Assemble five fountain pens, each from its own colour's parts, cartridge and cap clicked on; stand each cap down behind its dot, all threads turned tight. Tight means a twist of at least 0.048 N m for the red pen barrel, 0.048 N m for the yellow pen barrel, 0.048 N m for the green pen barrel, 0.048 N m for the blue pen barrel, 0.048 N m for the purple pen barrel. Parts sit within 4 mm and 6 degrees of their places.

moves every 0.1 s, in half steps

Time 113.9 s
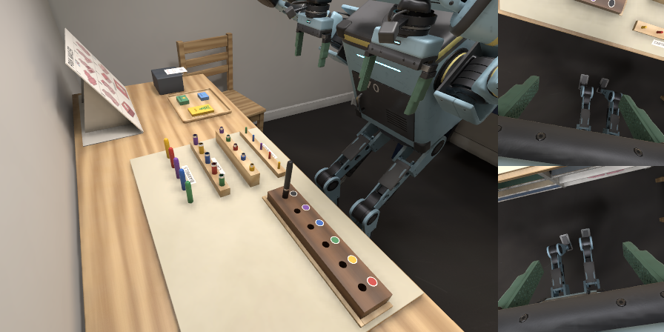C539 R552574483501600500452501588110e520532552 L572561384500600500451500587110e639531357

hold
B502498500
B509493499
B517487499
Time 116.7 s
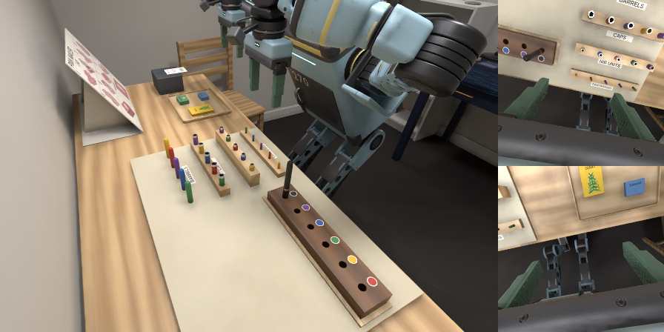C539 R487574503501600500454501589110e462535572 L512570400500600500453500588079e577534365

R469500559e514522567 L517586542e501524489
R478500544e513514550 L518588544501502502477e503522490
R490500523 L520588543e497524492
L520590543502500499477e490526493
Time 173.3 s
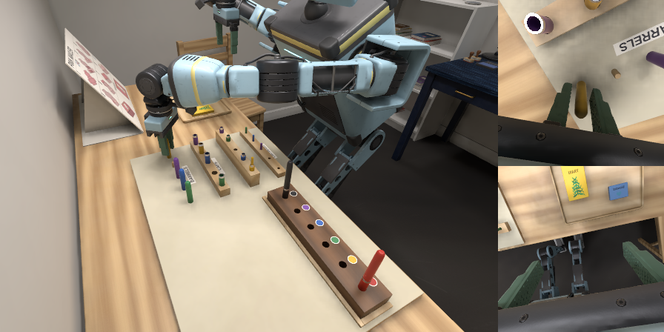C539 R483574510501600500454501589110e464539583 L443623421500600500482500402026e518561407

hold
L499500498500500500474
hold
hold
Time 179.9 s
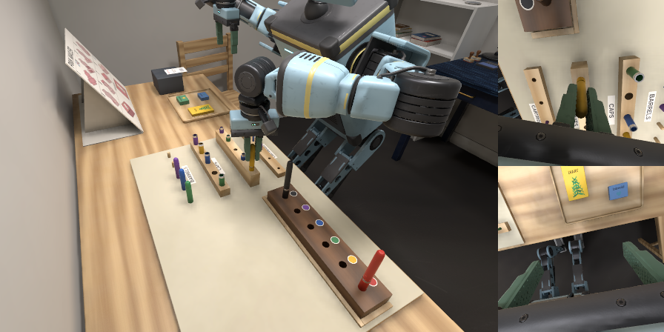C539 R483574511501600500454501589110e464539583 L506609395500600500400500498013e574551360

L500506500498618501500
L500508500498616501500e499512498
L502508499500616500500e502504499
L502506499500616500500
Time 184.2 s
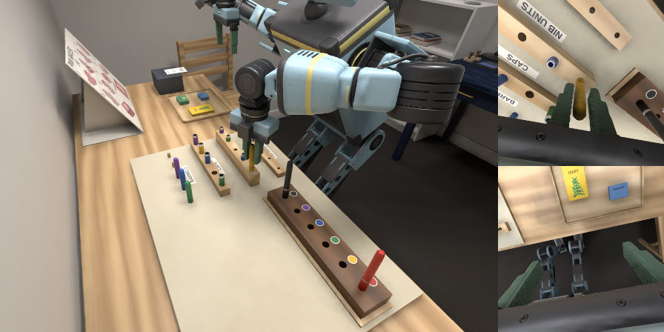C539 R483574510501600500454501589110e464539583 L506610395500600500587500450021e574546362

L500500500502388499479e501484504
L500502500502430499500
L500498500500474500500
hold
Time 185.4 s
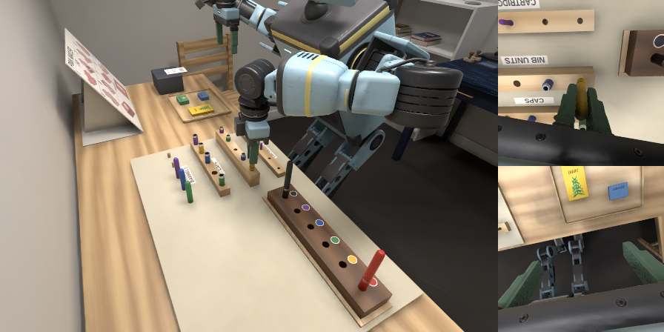C539 R483574511501600500454501589110e464539583 L506610395500600500511500401013e574548361

L502508499500616500500e499510498
L502508499498614501500e499510498
L500508497498616501500e499510498
L500508497500616500500e499510498
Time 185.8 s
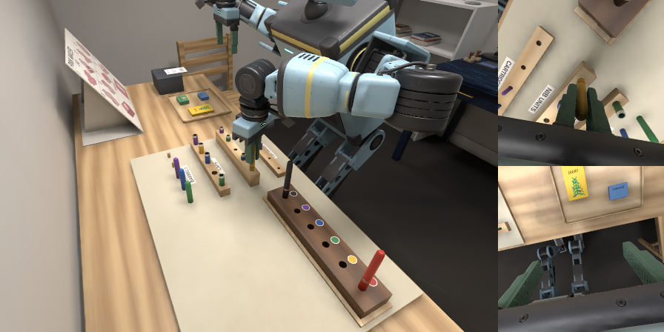C539 R483574511501600500454501589110e464539583 L506610395500600500433500426013e574549361

L499508498500616500500e499510498
L499508498498616501500
L499508498498616501500
L500508497498616501500e499512498
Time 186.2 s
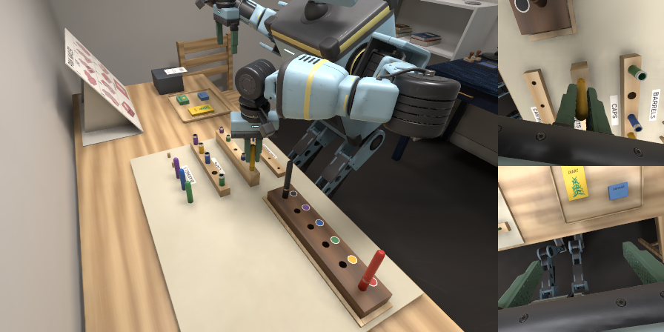C539 R483574511501600500454501589110e464539583 L506611395500600500400500502013e574551360

L500508497500616500500e497508500
L499508498500616500500e499510498
L499508498498616501500e497508500
L499508498498616501500e497508500
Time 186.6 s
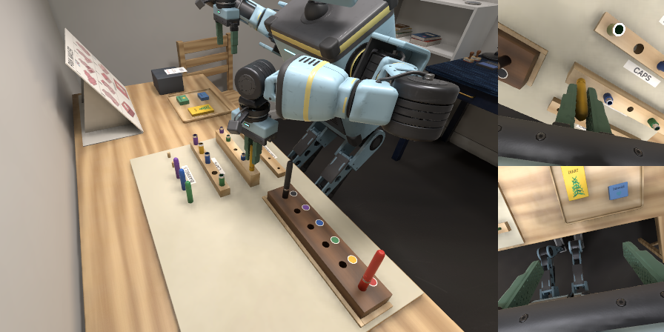C539 R483574511501600500454501589110e464539583 L506611395500600500436500577013e574552360

L499508498498616501500e497508500
L499508498498616501500e499512498
L499508498500616500500e499510498
L500508500500600500500e502504499
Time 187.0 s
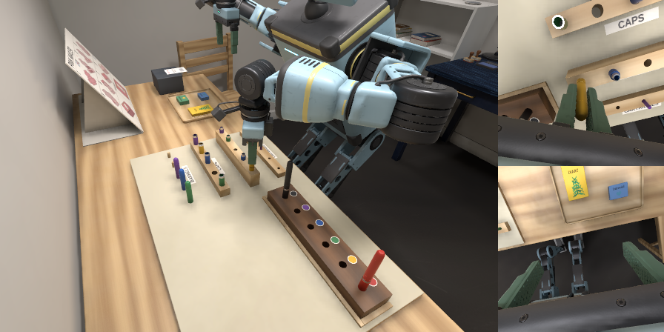C539 R483574511501600500454501589110e464539583 L506611395500600500506500600013e574554360

L500508500500560500500e502504499
hold
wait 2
L500500500
hold
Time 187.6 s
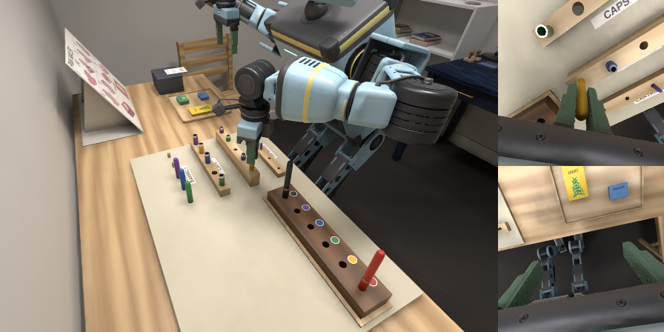C539 R483574511501600500454501589110e464539583 L506611395500600500532500595013e574554360

hold
hold
hold
L500500500500500500510
L500500500500500500507
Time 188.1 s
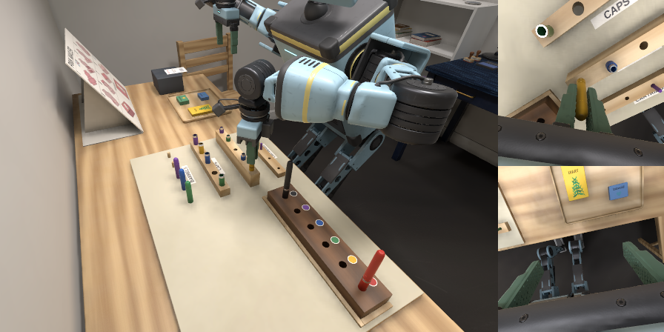C539 R483574510501600500454501589110e464539583 L506611395500600500531500595017e574554360

hold
hold
L500502500500478500500
L500506500500434500500
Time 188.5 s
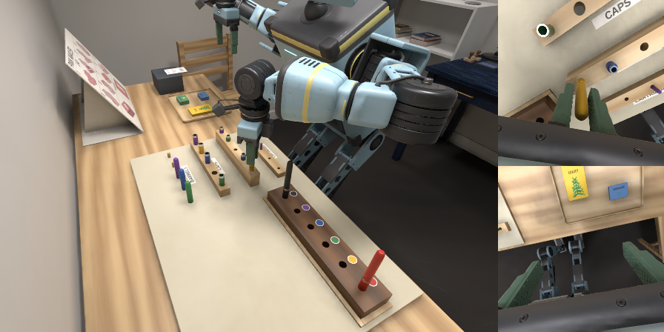C539 R483574510501600500454501589110e464539583 L506611395500600500526500597020e574554360

L500506500500400500500e498498501
L500504500500388500500
L500500500500386500500e501488502
L500500500502384499500
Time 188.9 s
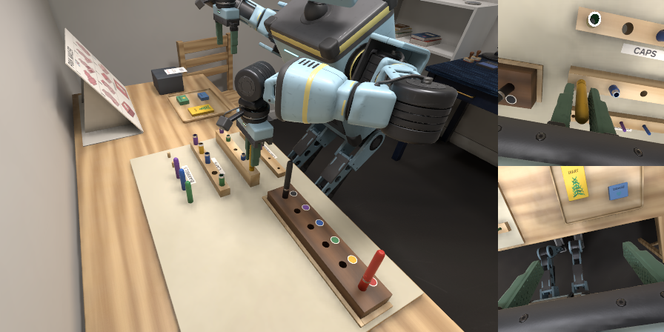C539 R483574510501600500454501589110e464539583 L506612395500600500449500586020e574553360

L500500500502386499500
L500502500500384500500e503492500
L500500500500384500500
L500498500500386500500
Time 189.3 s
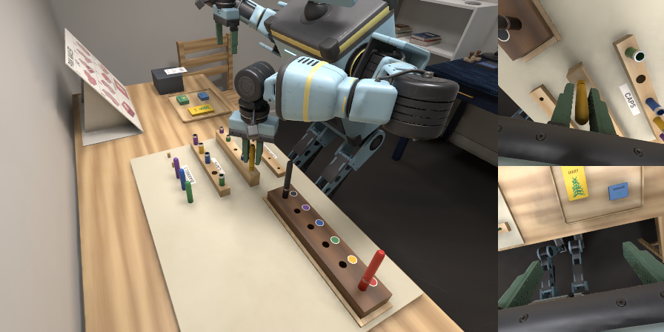C539 R483575510501600500454501589110e464539583 L506612395500600500402500518020e574552360

L500500500500386500500e503492500
L500502500500386500500
L500500500500384500500
L500500500502386499500e501490502
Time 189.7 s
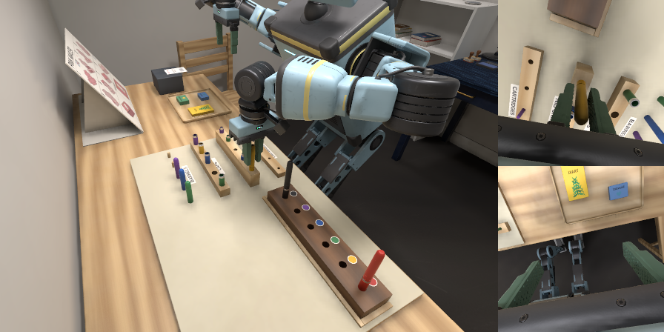C539 R483574510501600500454501589110e464539583 L506612395500600500422500437020e574551361

L500500500503386500500
L500500500500386500500
L500500500500384500500e500490503
L500500500500384500500
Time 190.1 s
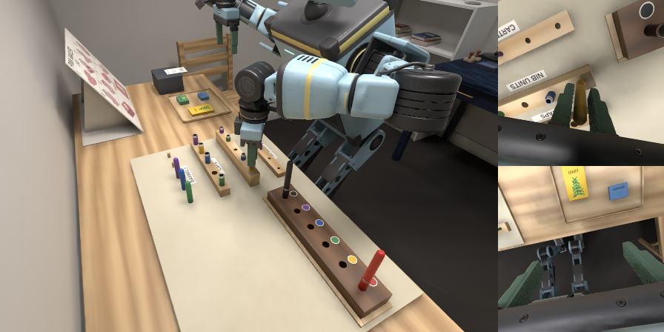C539 R483574510501600500454501589110e464539583 L506612395500600500496500400020e574548361

L500500500500386500500
L500500500502384499500e498488504
L500500500502382499500
L500500500500380500500
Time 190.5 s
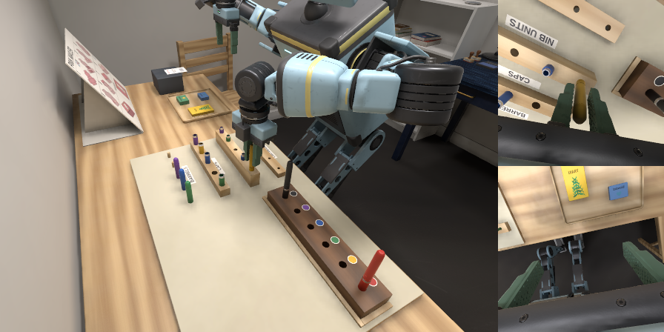C539 R483574510501600500454501589110e464539583 L506612395500600500574500432020e574546362

L500500500500380500500e500490503
L500500500500406500479
L500500500502454499500
hold
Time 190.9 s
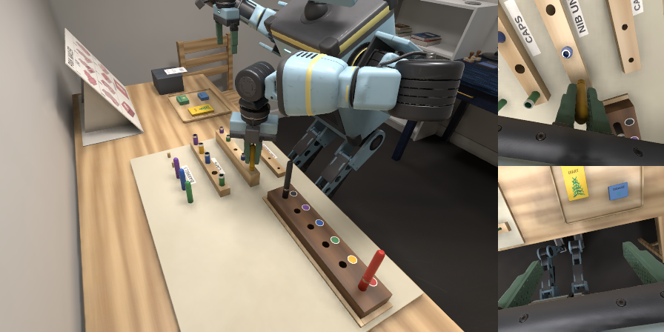C539 R483574510501600500454501589110e464539583 L506612395500600500600500490014e574545362

hold
L500502500498528501500
L500506500498574501500e497506500
L500508500500608500500
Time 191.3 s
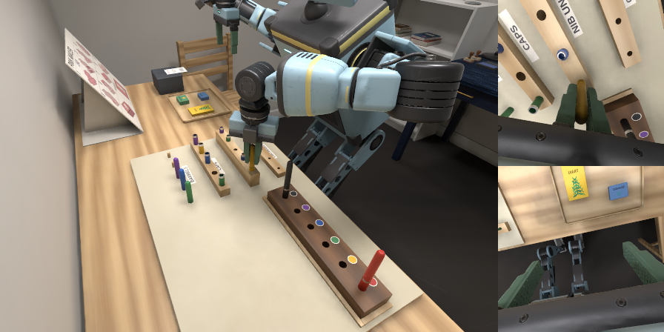C539 R483574511501600500454501589110e464539583 L506612395500600500594500467013e574545362

L500508500500620500500
L500508500500622500500e500510497
L500508500500620500500e497506500
L500508500500616500500e499508498
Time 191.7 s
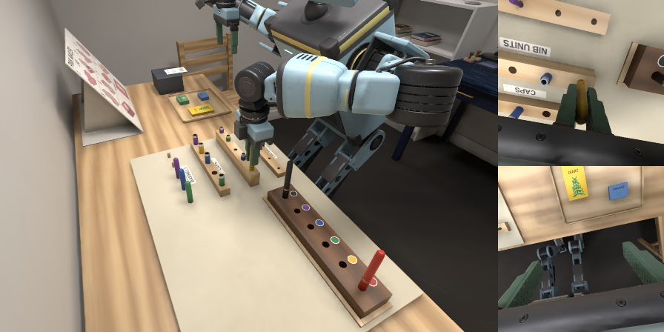C539 R483575511501600500454501589110e464539583 L506612395500600500544500410013e574547361

L502508499498616501500e500512497
L502508499498616501500e500512497
L502508499500616500500e500512497
L502508499500616500500e499510498
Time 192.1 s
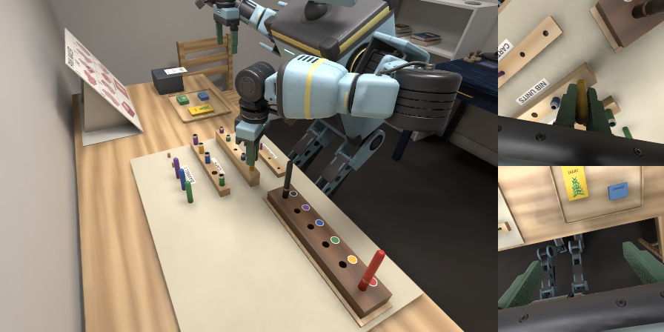C539 R483574511501600500454501589110e464539583 L506612395500600500452500413013e574549361

L502508499500616500500
L500508500499616498500
L500508500499616498500
L502508499500616500500e503508498
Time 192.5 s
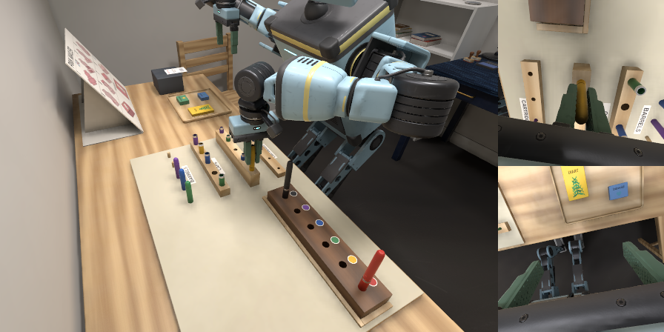C539 R483574511501600500454501589110e464539583 L506612395500600500402500479013e574552360

L502508499500616500500e502504499
L500508500498616501500e497508500
L500508500500616500500e499508498
L500508500500616500500e499512498
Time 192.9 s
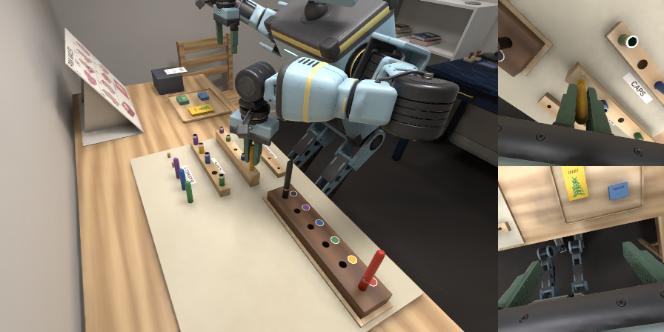C539 R483574511501600500454501589110e464539583 L506612395500600500414500551013e574552360

L500508500500618500500e499512498
L500508500500616500500e499510498
L500508500500616500500e503506498
L500508500500614500500e503506498
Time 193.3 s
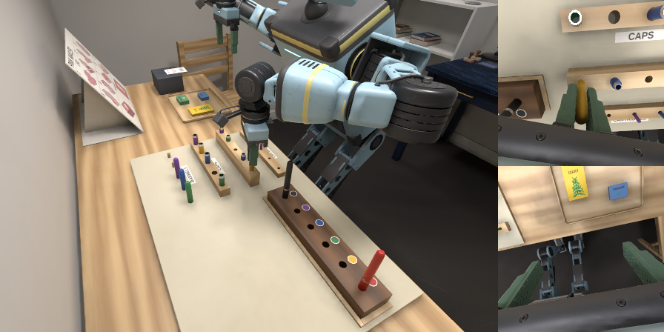C539 R483574510501600500454501589110e464539583 L506612395500600500493500600013e574554360

L500508500500586500500
L500508500500540500500
hold
L500508500500502500500
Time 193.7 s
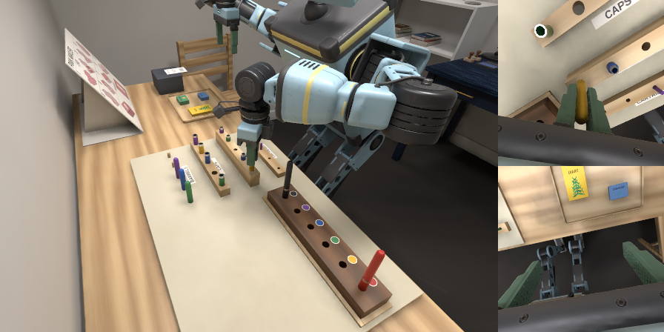C539 R483574511501600500454501589110e464539583 L506612395500600500531500595013e574554360

hold
L500500500
hold
hold
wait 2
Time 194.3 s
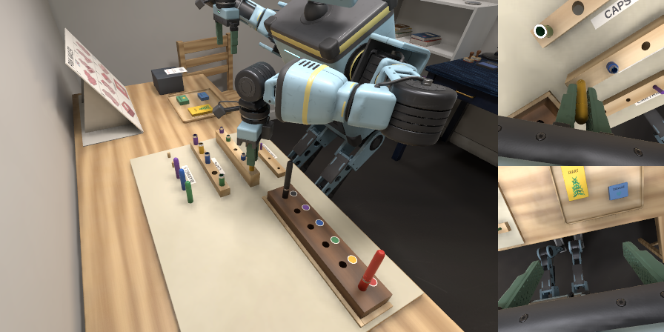C539 R483574510501600500454501589110e464539583 L506612395500600500532500595013e574554360

L499500498500500500510
L499500498500500500508
hold
hold
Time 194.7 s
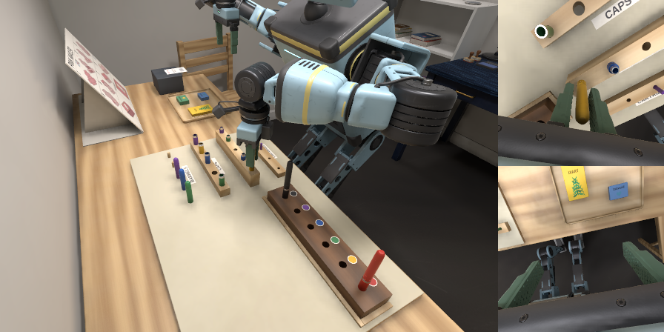C539 R483574510501600500454501589110e464539583 L506612395500600500532500595021e574554360

L501502502500478500500
L501502502500434500500
L500502500502400499500e498496501
L500500500502388499500
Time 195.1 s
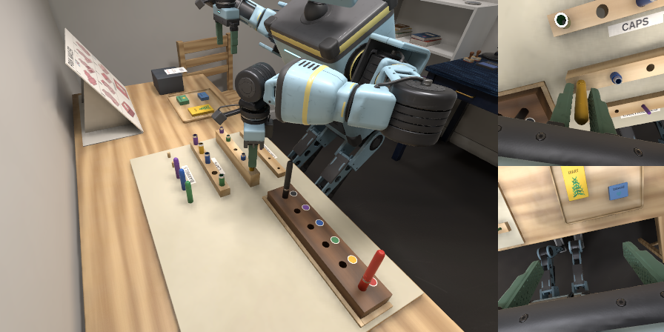C539 R483574510501600500454501589110e464539583 L506612395500600500490500599021e574554360

L500500500500384500500e503492500
L500500500500384500500
L500500500502384499500e503492500
L500500500502386499500
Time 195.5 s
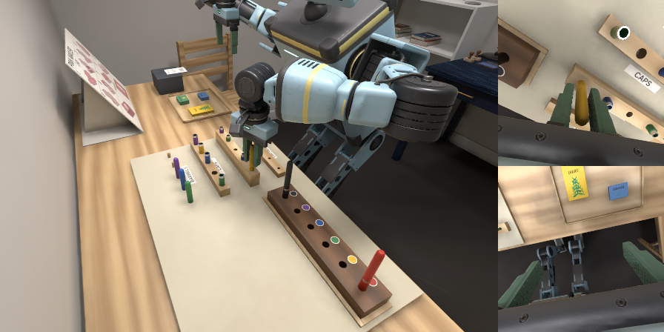C539 R483574511501600500454501589110e464539583 L506612395500600500418500557021e574553360

L500500500500386500500
L500500500500386500500e501490502
L500500500500386500500
L500500500500384500500
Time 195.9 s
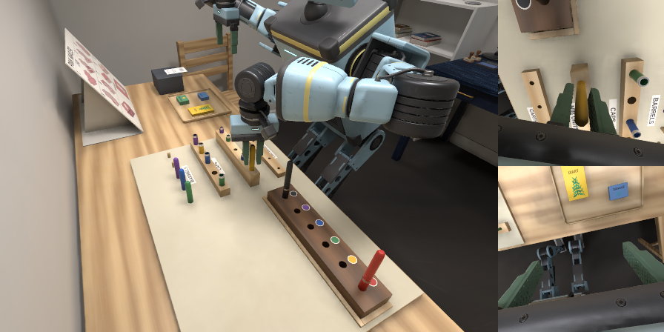C539 R483574510501600500454501589110e464539583 L506612395500600500403500476021e574551361

L500500500500386500500e501490502
L500500500502386499500
L500500500502384499500
L500500500500384500500e501490502
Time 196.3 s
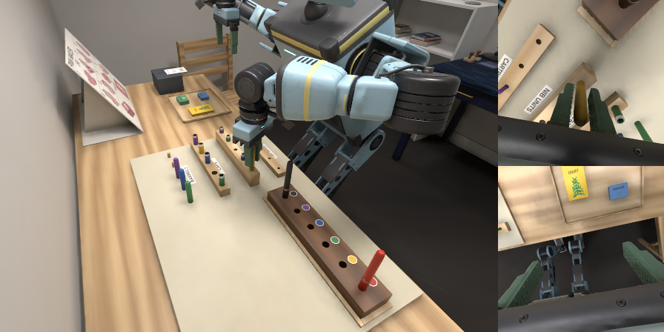C539 R483574510501600500454501589110e464539583 L506612395500600500454500411021e574550361

L500500500500382500500
L500500500500380500500e498488504
L500502500500380500500
L500500500500378500500
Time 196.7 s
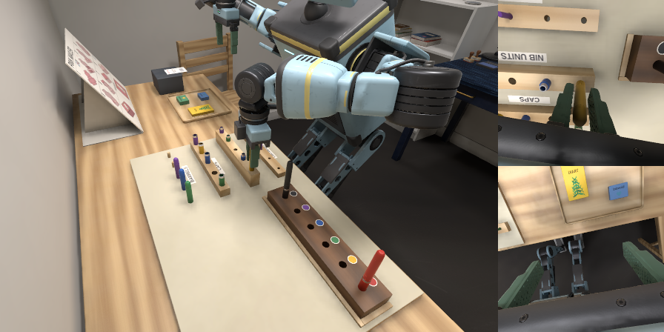C539 R483575510501600500454501589110e464539583 L506612395500600500540500408021e574548361

L500498500502378499500e500490503
L500500500502378499500
L500500500500380500479e501484504
L500500500500416500500
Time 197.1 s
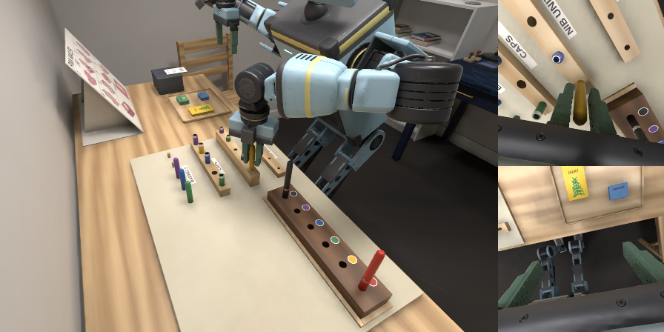C539 R483575510501600500454501589110e464539583 L506612395500600500597500474018e574545362

L500500500500462500500
hold
L500500500500502500500
L500504500500538500500
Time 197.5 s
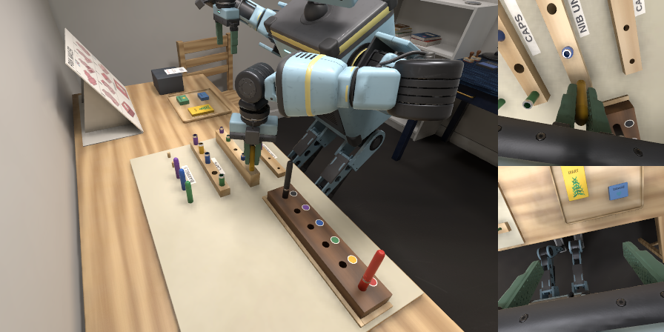C539 R483574510501600500454501589110e464539583 L506612395500600500600500490013e574545362

L500508500500584500500
L502510499500612500500e500510497
L502512499500622500500
L502514499500620500500
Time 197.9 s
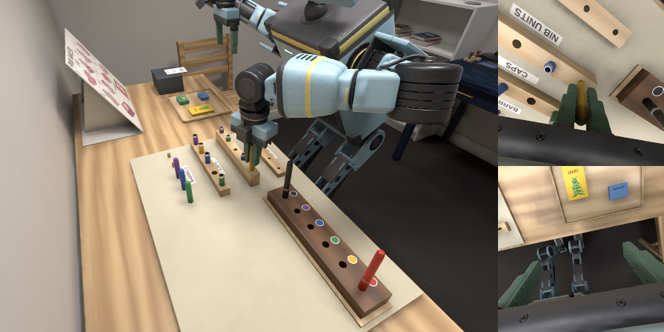C539 R483574511501600500454501589110e464539583 L505612395500600500567500426013e574547362

L502518499500620500500e498516497
L502518499499598498500e496512498
L502520499499566498500e496512498
L502520499500546500500e499510498
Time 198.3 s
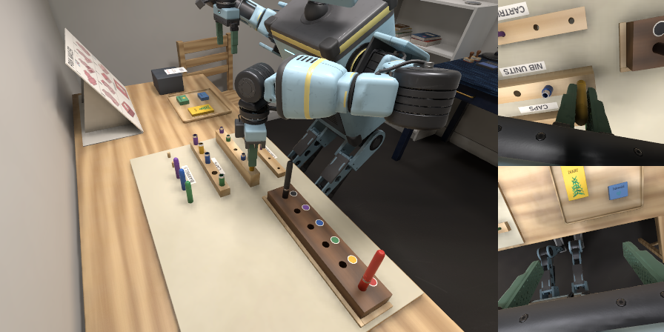C539 R483574511501600500454501589110e464539583 L505612395500600500504500400013e574548361

L502520499500542500500e499510498
L502522499500540500500e499510498
L502522499500540497500
L502524499500560497500
